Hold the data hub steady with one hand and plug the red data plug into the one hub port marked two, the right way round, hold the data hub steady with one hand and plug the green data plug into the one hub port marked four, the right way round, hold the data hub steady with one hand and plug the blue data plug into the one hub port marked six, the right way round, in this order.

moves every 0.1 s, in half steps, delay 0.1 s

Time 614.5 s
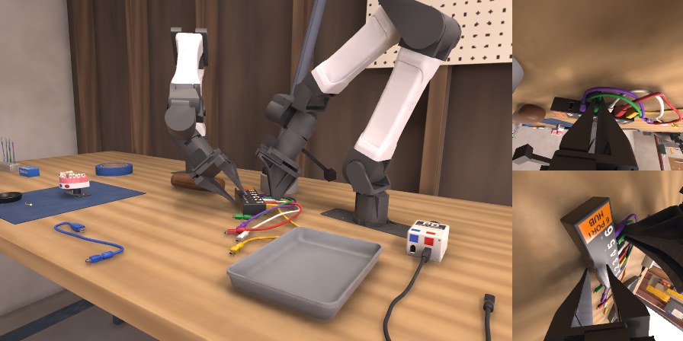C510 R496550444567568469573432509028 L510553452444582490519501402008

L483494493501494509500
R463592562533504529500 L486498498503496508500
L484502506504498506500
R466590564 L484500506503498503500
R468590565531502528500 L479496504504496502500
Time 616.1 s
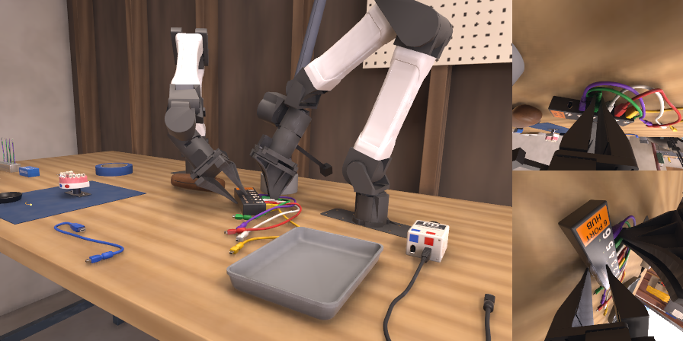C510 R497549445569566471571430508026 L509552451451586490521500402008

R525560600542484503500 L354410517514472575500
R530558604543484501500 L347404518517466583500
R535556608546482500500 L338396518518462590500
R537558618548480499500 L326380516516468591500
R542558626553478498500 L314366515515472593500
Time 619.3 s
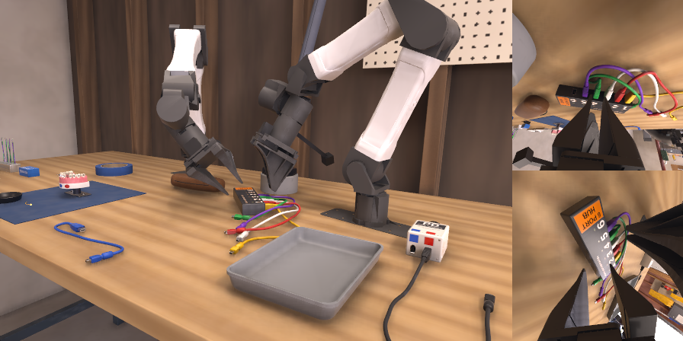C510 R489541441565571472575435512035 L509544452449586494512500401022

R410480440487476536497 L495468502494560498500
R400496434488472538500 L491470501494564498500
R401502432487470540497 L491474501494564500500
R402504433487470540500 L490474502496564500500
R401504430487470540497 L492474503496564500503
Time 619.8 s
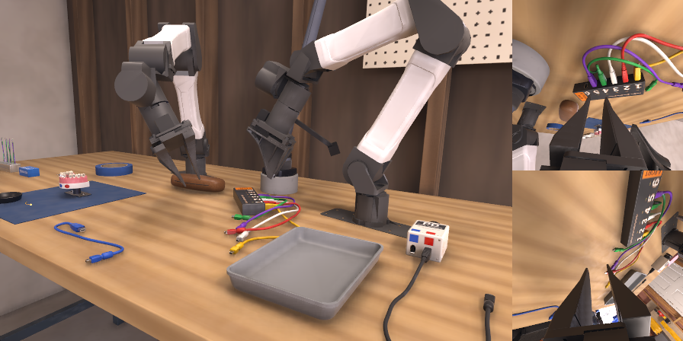C510 R466538425546585476586465537029 L508537453453587516460495409022

R398504429487470540500 L492474503494564500500
R394504427487470540497 L493474501494564500500
R393506429487470540500 L494474500494564498500
R400512434488472538500 L496474500494564498500
R412524441490476533500 L497474501492566499500
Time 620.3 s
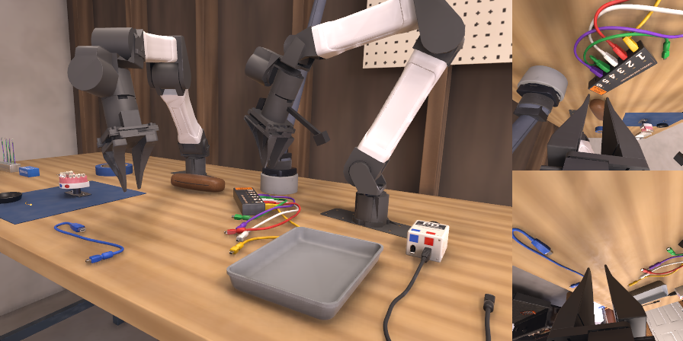C510 R441539407522594472579500561023 L506531453468588534418492444025

R424534448493480527500 L496476500494562500500
R433546459495482522500 L496484500496538498500
R439548470498484521500 L498492499
R459532483 L500496500500504500500
R482512492
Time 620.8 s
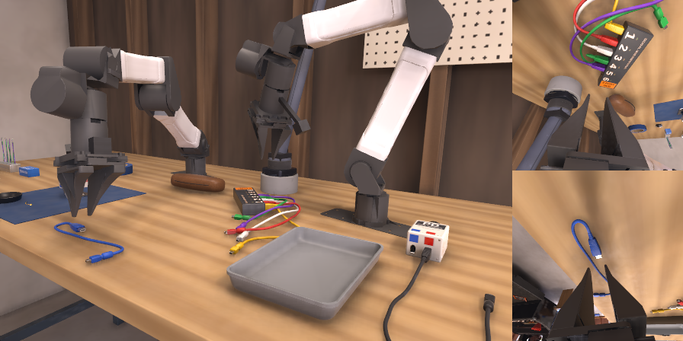C510 R427547398508595470568517571023 L506528453479590539405491470025

hold
hold
R499506508503492493500
R502514516505488487500
R500518515505490489500
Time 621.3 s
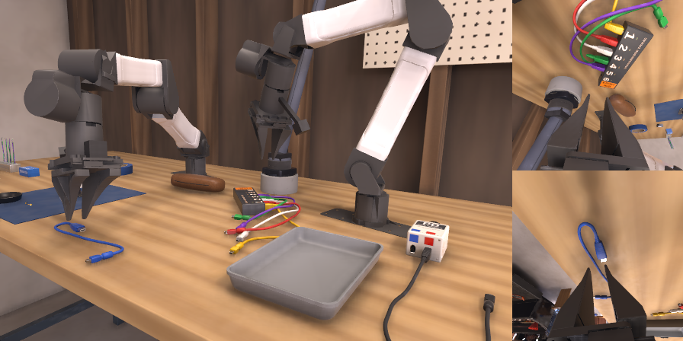C510 R426549398512595471566514574023 L506528453479590539405491470025

R500524511504496495500
R499520508
R499512502
R499508497
R496508498
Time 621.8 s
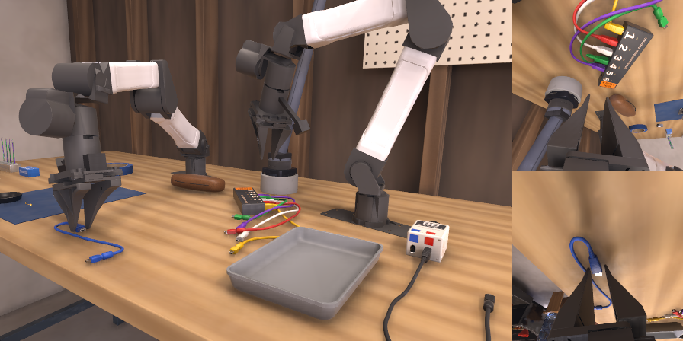C510 R426554400516595475565509576023 L506528453479590539405491470025

hold
R499508497
hold
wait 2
R499508497498500499477
R501510498
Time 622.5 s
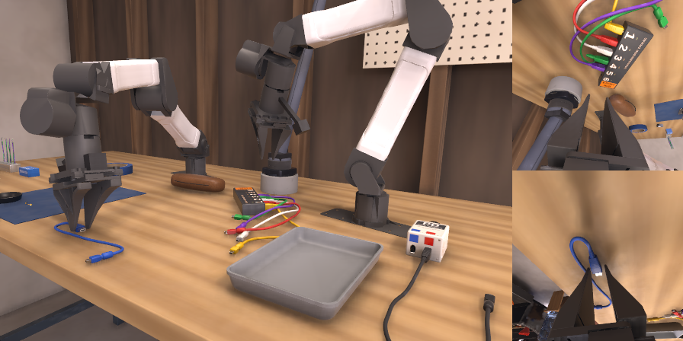C510 R426554400516595474565510576021 L506528453479590539405491470025

hold
R497512497500500500500
hold
R497506497
R503488499
R513470501498498499500
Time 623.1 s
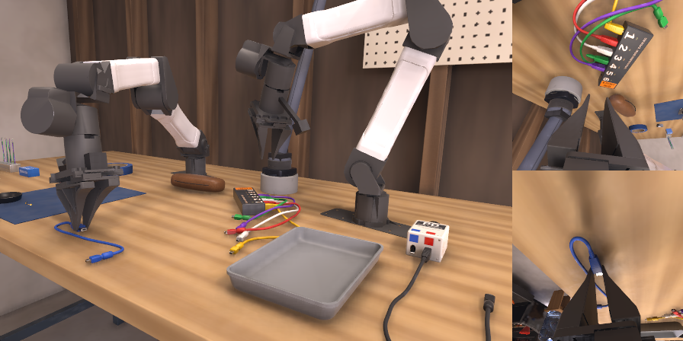C510 R427553400516595473564511576014 L506528453479590539405491470025

R534462508488488497500
R559458514476474494500
R583452524466464492500
R592450524458460491500
R591462532458458491500
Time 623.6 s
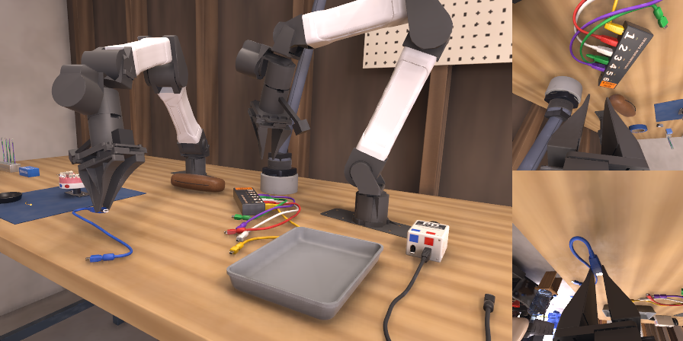C510 R439546404525589463551520584014 L506528453479590539405491470025

R583478539461458490500
R580486547465458492500
R583486555465458492500
R584482557463458491500
R584482559461458490500
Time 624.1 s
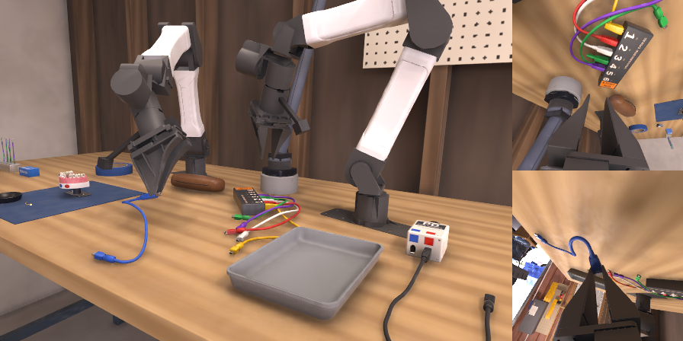C510 R459540414547572449523546586014 L506528453479590539405491470025

R582480557461458490500
R582478552461458490500
R581476554459458489500
R576478556461458490500 L498498499502502501500
R575482560461456490500 L498498495502520505500
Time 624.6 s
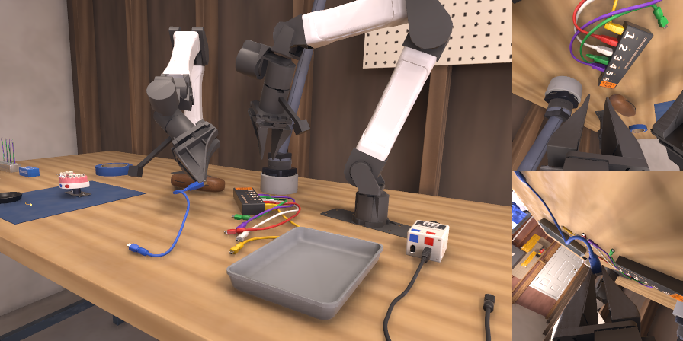C510 R479535427571549449500571570014 L506528453479590539405491470025

R575484560461456490500 L497498486504538510500
R577486565461458490500 L498498480505550513500
R574486566461458490500 L499500478506552511500
R573486570461458490500 L500502478506552511500
R570488571461458490500 L501502477506552511500
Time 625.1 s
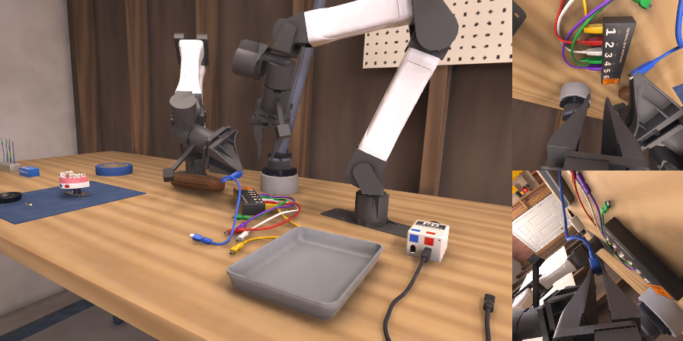C510 R499532444591527468486591538014 L505528448488586549402482508025

R569490573459456489500 L499500478505552513500
R562494570463460489500 L496498479506548511500
R541498548477472493500 L495496485505532509500
R518500525 L498498495
hold
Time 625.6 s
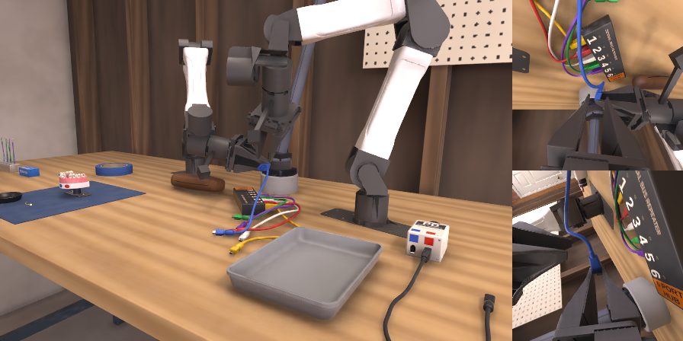C510 R511531456598515487486598512014 L505528444498584555411474538025

hold
hold
hold
L498508510499500497497
L496520520497502497495
L496526524497502497500
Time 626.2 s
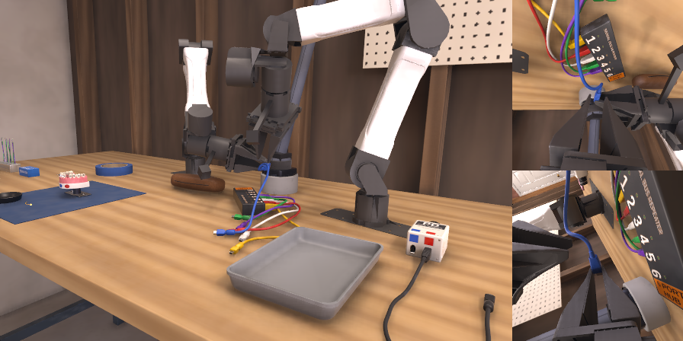C510 R511531456598515487486598512014 L504529446499584554411475538020

L500528522
L500524520499500497500
L501522518
L505516515
L508512512
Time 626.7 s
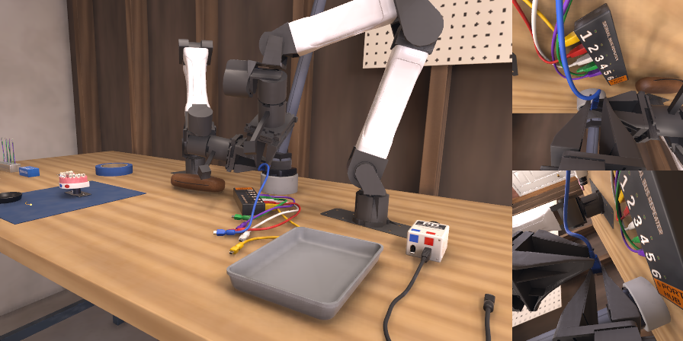C510 R511531456598515487486598512014 L504534451500585553411476539020

L506508507
hold
hold
L500500500500500500480
hold
hold
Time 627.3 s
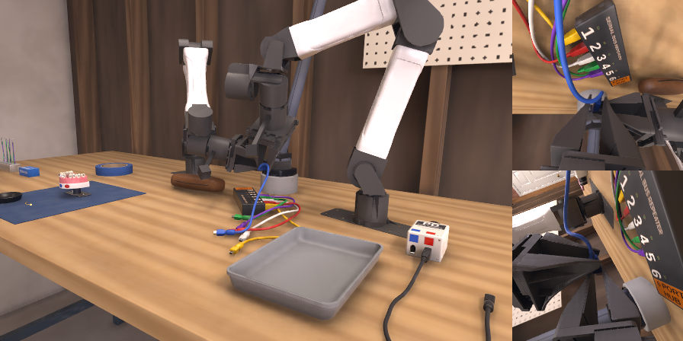C510 R511531456598515487486598512014 L505535452501584553411476539020

hold
hold
hold
R502500505498498499510
R502500505498498499509
hold
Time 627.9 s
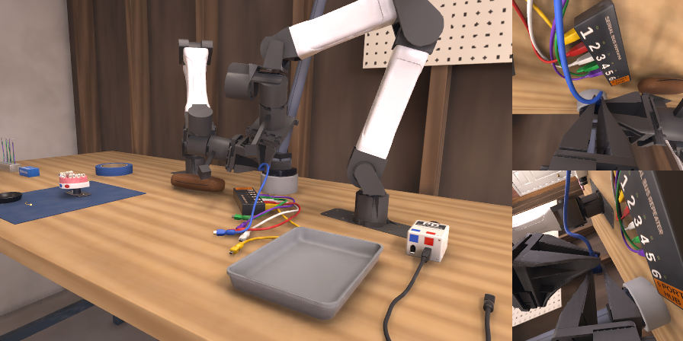C510 R511531456598515487486598511023 L505535452501584554411476539008

hold
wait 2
R493502512504500502504
R480504516513504501500 L502502501498496499500
R470510498535510504500 L504504506500478496500
R462514471556518506500 L506508511501458492500
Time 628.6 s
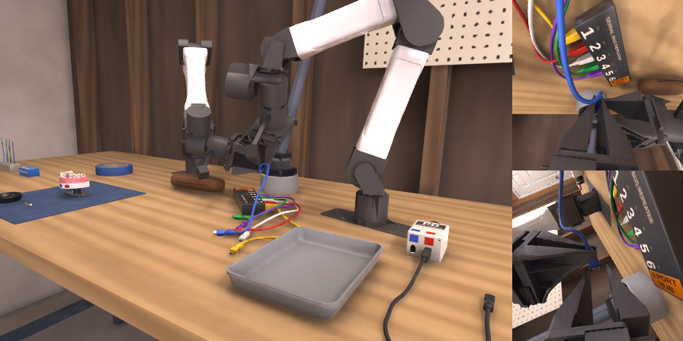C510 R508532457597518485486596522027 L505536452499585553409477534008

R462516456566522508500 L506508511501446492500
R461516449566526508500 L508506517504446491500
R460518451568526509500 L506506516504444491500
R459520459568526509500 L507508514504444491500
R460522466570528510500 L506508511502442490500
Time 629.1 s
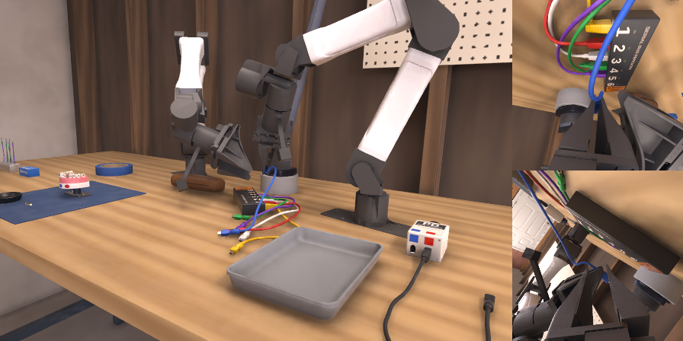C510 R499536448593532482489571570027 L506537455482585550402484493008

R463520474569530512500 L506508511502444490500
R467520482569530512500 L504508510504444491500
R468518489567530511500 L506510511504444491500
R472518495566532513500 L506510511502442490500
R477516499567534515500 L505508513501442492500
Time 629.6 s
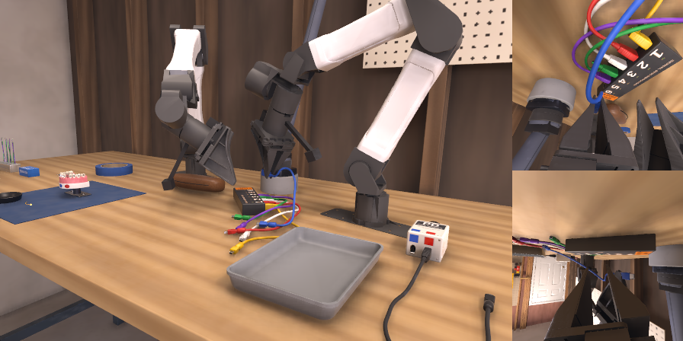C510 R491541444584552486508514599027 L507540458466586537418493443008

R481512505567534515500 L506508511501442492500
R485510509565534515500 L509508510502444490500
R491510516565534516500 L508510512502444490500
R495508522564534518500 L505508513501442492500
R501506524564534518500 L503506514503442493500
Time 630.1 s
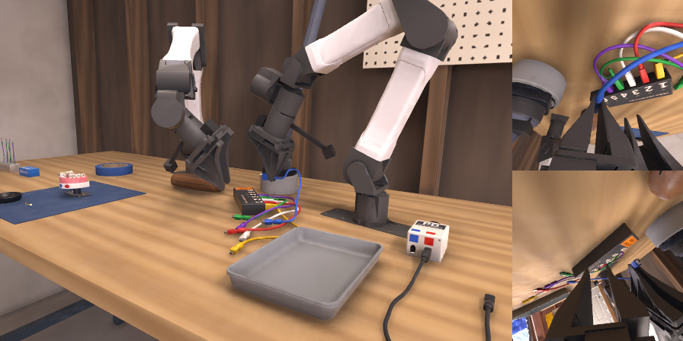C510 R487543447574567496534467588027 L509542460460589521451499413008

R507504525563536520500 L503504512503444493500
R511502526562536522500 L505504513504444491500
R512498529562536524500 L508506512502442490500
R515494530561534526500 L508506512502442490500
R517492527556532526500 L508504512501446492500
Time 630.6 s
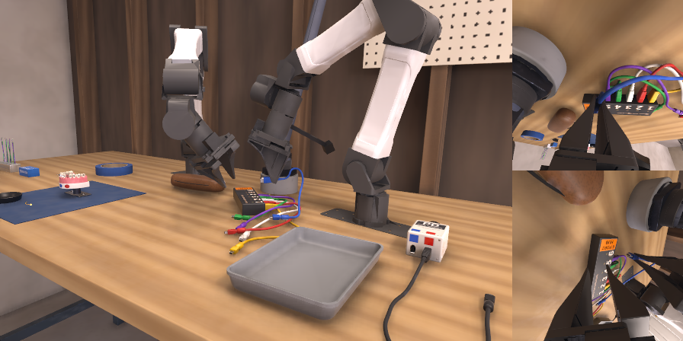C510 R490543454561577516567438541027 L511544463462593501503503400008

R513494516538520518500 L505500509500464496500
hold
R502502501504502502500
R500502500
R501506503
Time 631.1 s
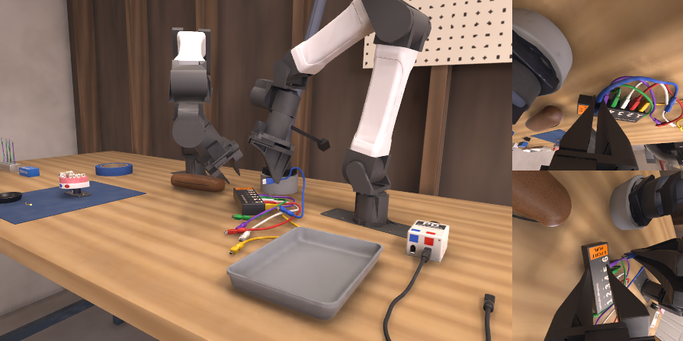C510 R491542456557578523574438525027 L512544463465593495519502402008

R504518506503500499500
R504532506506502496500
R507536505
R511532505
R507522503
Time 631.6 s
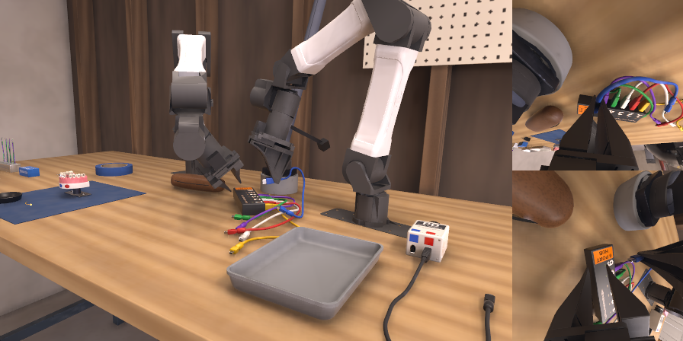C510 R492548457559577525574436523027 L512544463465593495519502402008

R507516503
R506514502
R504514502 L497502501501500503500
R500514500 L496516500499498508500
R498514499499498502500 L494530500498496514500
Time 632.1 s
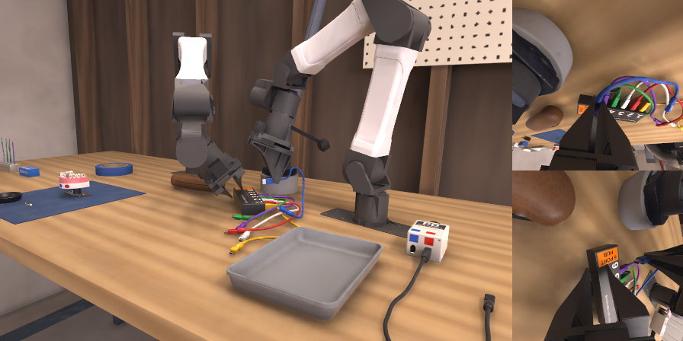C510 R493551457559577524574436523027 L512545464463593495519503402008

R495528496497496507500 L492534499498496514500
R485542489493494512500 L490530498498498510500
R473560486490492518500 L492526499498500510500
R466572483488490523500 L494526498498500510500
R466574483487490525500 L499518497
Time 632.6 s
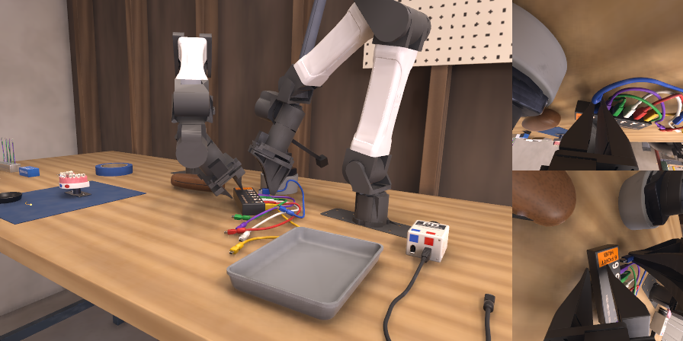C510 R493552457558578524574437524028 L510552463454589493520503402008

hold
hold
hold
R465574481488490523500 L495502502498500510500
L488500503497498518500
R467574480486490522500 L486500503498500514500
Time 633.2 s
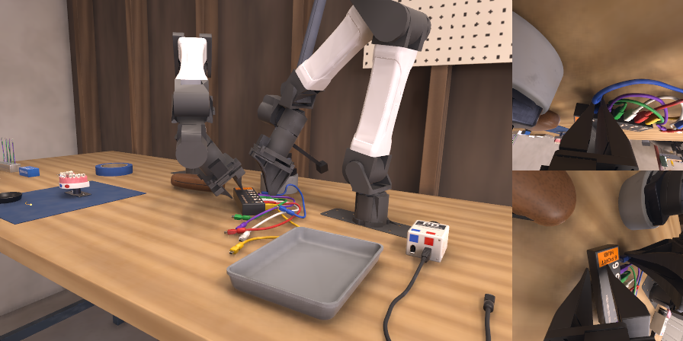C510 R493552457558578525574437524028 L509553463450586492520503402008

L483498504501500507500
R469574480487490521500 L482496506502500505500
R471572481488490519500 L481492505501498507500
R473572482 L476488511505496509500
R474570480 L473486517507496509500
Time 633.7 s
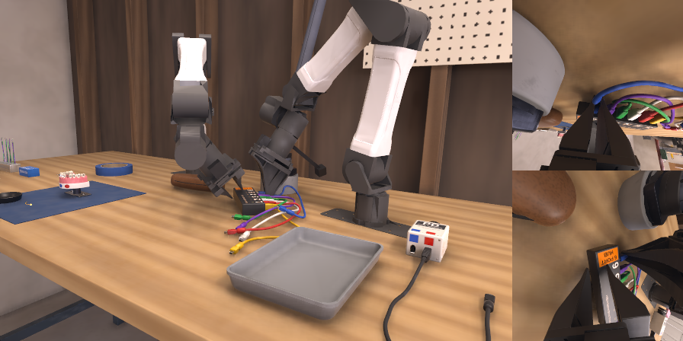C510 R493552457559577525573436524028 L507553464446584492520503402008

R472570479487492521500 L477490503502496510500
L481494488499496508500
L482500492
R474570480 L482504501501496507500
R475570481488492519500 L480502502502496505500
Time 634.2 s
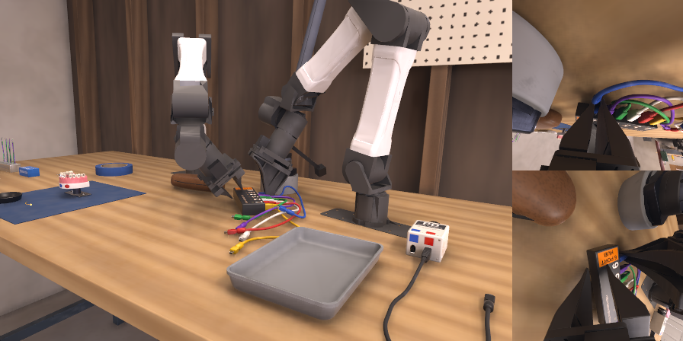C510 R493552457559577525573436524028 L507554463447585492520503402008

R477568482 L476498501501496503500
R483566484489492517500 L464488502502494505500
R485564483489492515500 L455480505504492510500
R487564484 L452478506
hold
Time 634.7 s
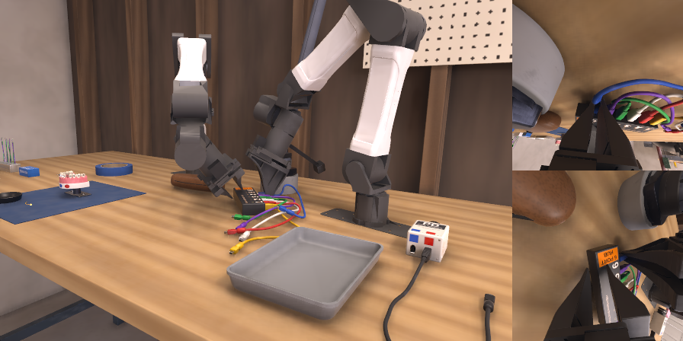C510 R493551457559576525573436524028 L507553463453588493520502402008

hold
R478566484488492519500 L468486499500494522500
R470570483487492521500 L482492492496496520500
L482492490
R473570482 L482492490496496514500
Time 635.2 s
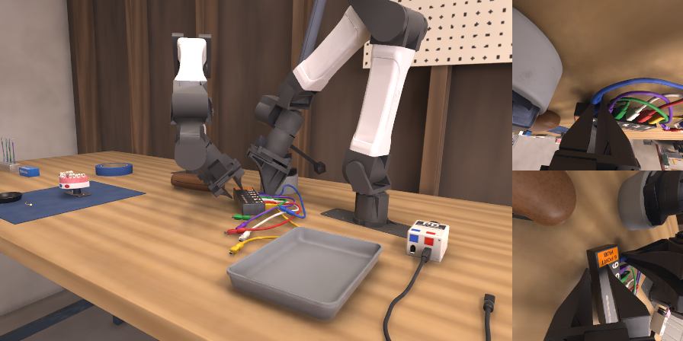C510 R493552457559577525573436524028 L507553463450586492520502402008

R477570484 L482494490497496507500
R478570484488492519500 L479494493498496506500
R480568485489492517500 L470488500501496507500
R485566485489492515500 L460482507503494512500
R487566486 L457480508
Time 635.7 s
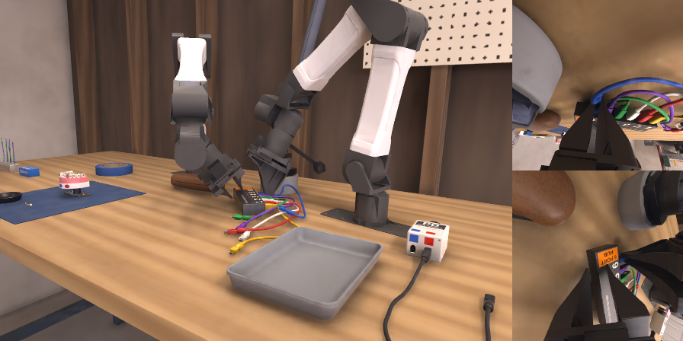C510 R493552457559577525573436523028 L507553462452587493519502402008

hold
hold
R494562489491492511497 L447476508505486528500
R501560492492492508500 L431472508506480537500
R505558493492492508497 L419466507504486541500
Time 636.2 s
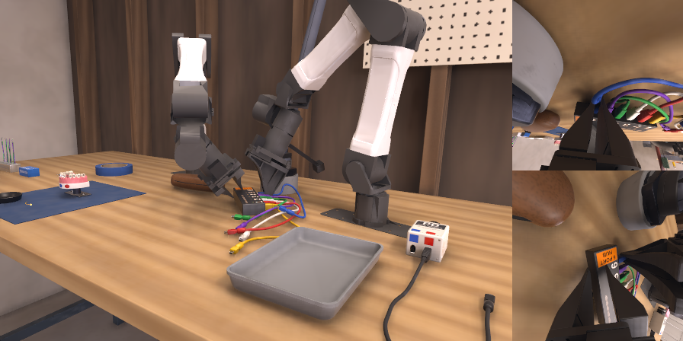C510 R494551457560576525572435523025 L507553463451587491522503403008

R509554495494492504500 L406458506502492542500
R514554497494492504497 L400454506504484552500
R520550500497492501500 L396450506508472562500
R523548501498492499500 L388444503505476565500
R529546504497492497500 L381438500503482560500
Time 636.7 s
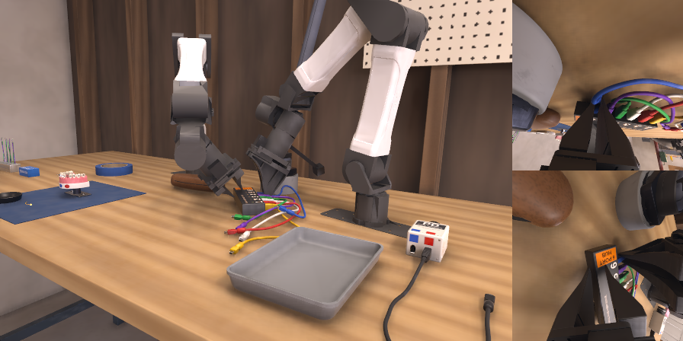C510 R494551457561575526572434522023 L506553462447584490522502402008

R529546504497492497500 L376436502507478555500
L374436505510474554500
L374436505505476554500
L374436505502480557500
L376436506507474561500
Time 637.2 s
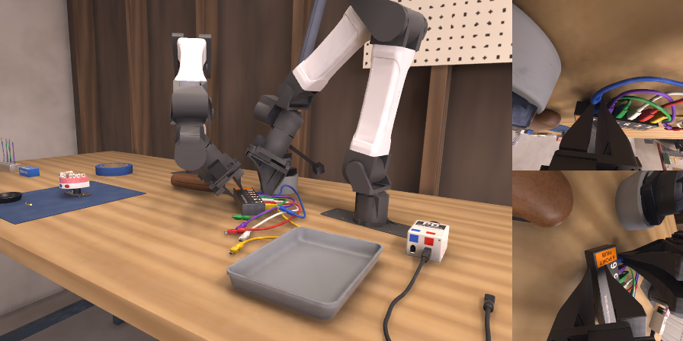C510 R494551457561575525572434522023 L506553462450586491519501402008

L376438506508470564500
L375436508508472564500
R527548503 L379436508507476560500
R514554497495490502500 L397448507506482548500
R499560491492490509511 L422466506506486533500
R485566485489490517500 L445478507505492519500
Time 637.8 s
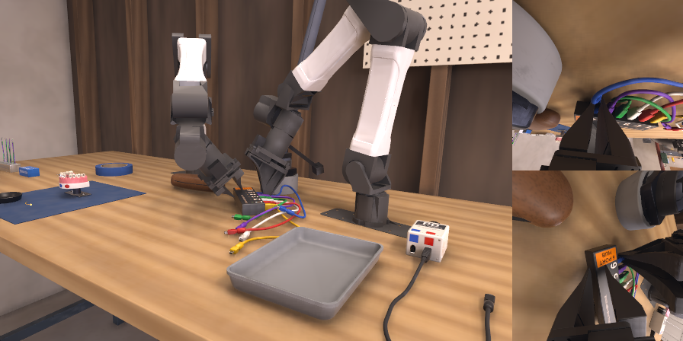C510 R494551457561575526572434523024 L506553462450586491521502402008

R473568482490492519500 L471490507504496506500
R461572479485492524500 L498500506502500496500
R452576475483490530500 L516510503500502489500
R460576477485490526500 L507506503500502494500
R469572480485490524500 L491500501500498500500
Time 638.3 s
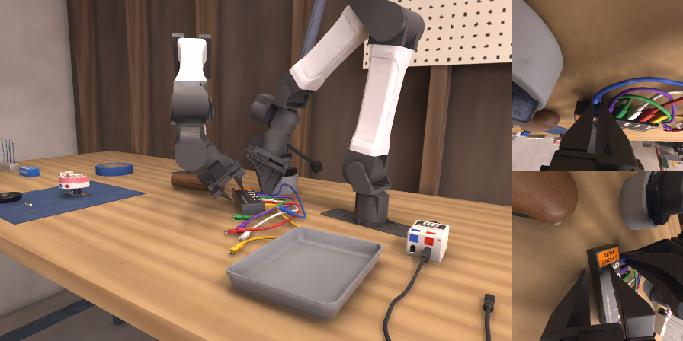C510 R492552457558577525574437524034 L506553463453588493520503402008

R469570480486492522500 L490500502
L492500503502498501500
hold
hold
R484564471485492515500 L483496499501498507500
R496558464483494510500 L474492495499496513500
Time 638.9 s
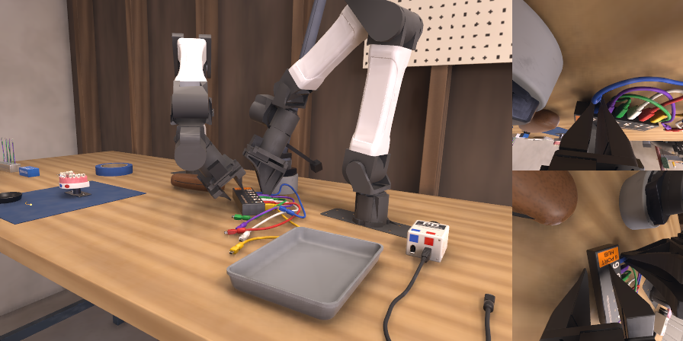C510 R493552457559577525573436524034 L506553462453588492520502402008

R499558456481496509500 L474492489
R499558450 L477492482499496513500
R498560443479496509500 L478492475499496513500
R499562436 L478492469497496512500
R499562436477496508500 L478492469
